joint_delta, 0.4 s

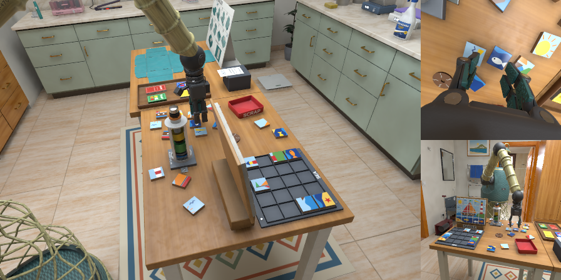R joints 124 3 4 91 -10 -34 38, 816 -217 61, 0 0 -100, 50 87 0, 55. Torso joints 661. Base. Camera 238 -891 653, 53 57 -63, 70 -71 -6

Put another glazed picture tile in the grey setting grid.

R494429538498520503554500 B500500500
